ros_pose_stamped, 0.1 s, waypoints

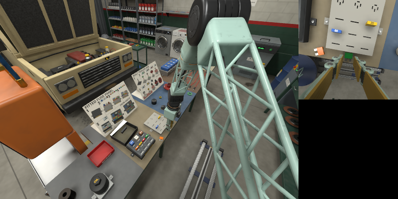R 613 470 47, 0 0 -100, 100 4 0, 37. Camera 47 260 871, 60 44 -67, 59 -80 0
pose: {position: {x: 0.6133, y: 0.4700, z: 0.0468}, orientation: {x: 0.691, y: 0.723, z: 0.000, w: 0.000}}
gripper: {position: 0.0368}

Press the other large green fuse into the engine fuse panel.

pose: {position: {x: 0.6125, y: 0.4703, z: 0.0472}, orientation: {x: 0.690, y: 0.724, z: 0.002, w: 0.003}}
